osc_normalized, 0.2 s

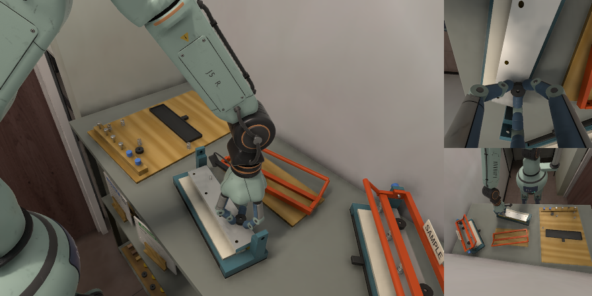R 409 -210 69, -1 -1 -100, 91 -42 -1, 20, tips 0 -17 146, 15 8 146, -16 9 147. Base. Camera 97 -504 614, 50 59 -63, 77 -63 3

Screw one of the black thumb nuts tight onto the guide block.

[0.004, 0.002, -0.006, -0.008, -0.008, -0.653, 0.93, 0.000, 0.000, 0.000, 0.000, 0.000, 0.000, 0.000, 0.000, 0.000, 0.000, 0.000, 0.000]
